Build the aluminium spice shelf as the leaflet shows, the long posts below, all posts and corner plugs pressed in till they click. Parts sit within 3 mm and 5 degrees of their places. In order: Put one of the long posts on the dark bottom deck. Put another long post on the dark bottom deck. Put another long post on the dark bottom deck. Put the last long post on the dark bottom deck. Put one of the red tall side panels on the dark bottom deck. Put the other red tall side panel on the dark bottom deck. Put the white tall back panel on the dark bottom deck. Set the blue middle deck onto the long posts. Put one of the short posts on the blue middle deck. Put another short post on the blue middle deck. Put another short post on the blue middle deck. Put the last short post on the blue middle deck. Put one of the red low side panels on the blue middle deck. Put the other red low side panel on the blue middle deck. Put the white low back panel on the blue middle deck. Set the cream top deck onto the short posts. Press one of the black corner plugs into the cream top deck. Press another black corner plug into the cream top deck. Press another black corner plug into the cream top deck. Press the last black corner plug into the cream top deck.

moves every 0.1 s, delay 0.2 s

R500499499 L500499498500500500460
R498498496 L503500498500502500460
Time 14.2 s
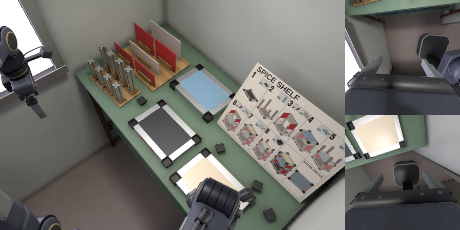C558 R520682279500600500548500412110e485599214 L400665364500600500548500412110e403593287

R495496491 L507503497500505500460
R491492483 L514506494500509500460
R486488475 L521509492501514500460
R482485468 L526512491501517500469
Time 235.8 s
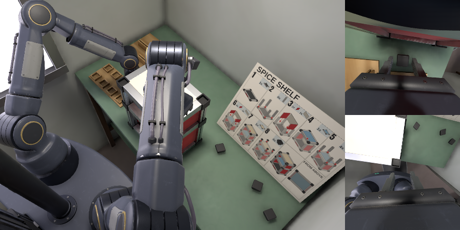C558 R498652339500600500581500441042e494598261 L467737416512598487428500431045e399631416

hold
hold
L499499500
L499495500
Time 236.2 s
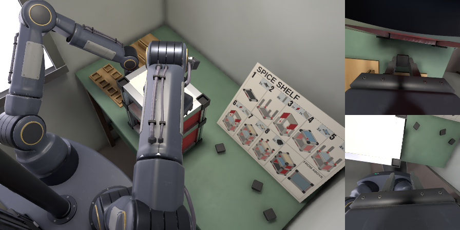C558 R498652339500600500581500441042e494598261 L467737415512599488428500431032e399630415

L500489499
L501478498
L501464497
L502453497
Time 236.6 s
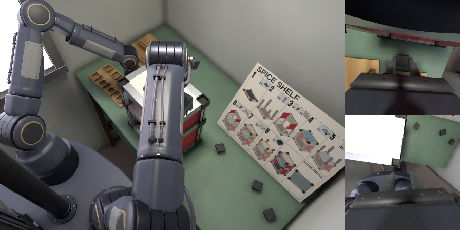C558 R498652339500600500581500441042e494598261 L468734415512599488428500431032e398628414

L503448497
L503447497
L503446496
L503447496
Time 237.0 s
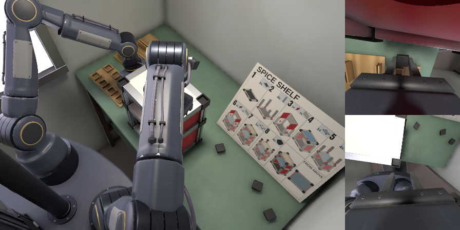C558 R498652339500600500581500441042e494598261 L469714415512599488428501431032e393618407

L503446496e492487488
L503447497
L503446497
L503448496499501500500
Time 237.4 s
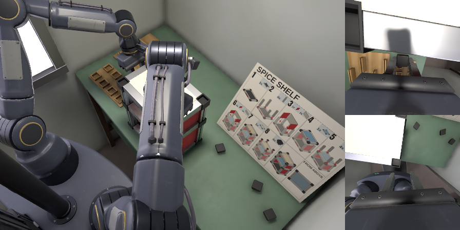C558 R498652339500600500581500441042e494598261 L470691413512599488428501431032e389612401

L504448496
L508453492
L515462486
L525474479500501500500
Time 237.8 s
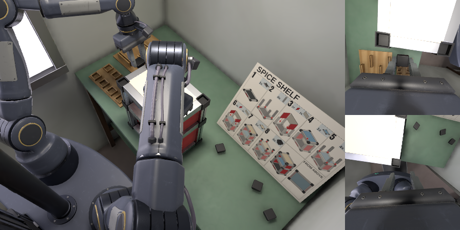C558 R498652339500600500581500441042e494598261 L472669412512598487427500431032e390608397

L534487473
L540495468500501500500
L542499466500501500500
L542500466
